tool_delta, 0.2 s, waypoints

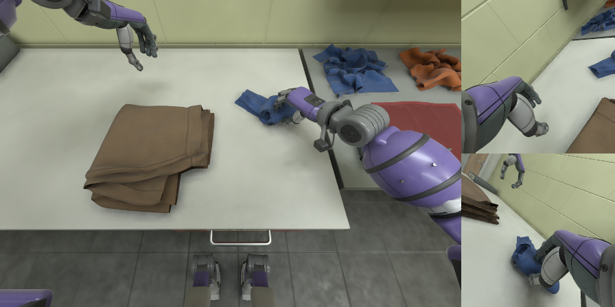R 155 424 365, -26 89 37, -50 -45 74, 30, tips 15 23 124, 21 67 126, 4 69 125, -12 70 122. L -218 290 429, 0 100 0, -35 0 -94, 43, tips 15 -18 124, 21 -76 125, 4 -76 125, -13 -76 121. Base. Head 0 62. Camera 1252, 0 88 47, 100 0 0

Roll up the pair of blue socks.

R500501502501500500491t500504500i500493499m500495500r500495500 L500500500500500500501t500500500i500500500m500500500r500500500 B500500500
